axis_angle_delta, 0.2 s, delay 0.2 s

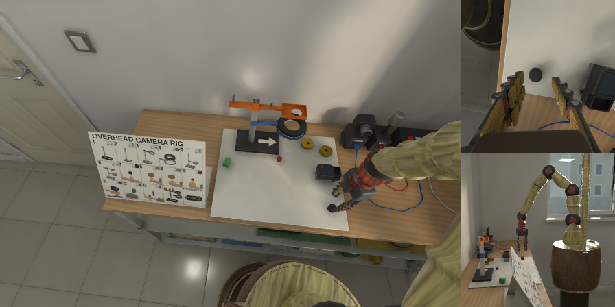R 448 -52 925, 0 1 -100, 87 50 0, 48. Camera 39 215 1731, 48 19 -86, 36 -93 0

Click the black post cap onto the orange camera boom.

position: -0.3 -0.9 -2.9; rotation: -0.67 -0.49 0.55 0.6
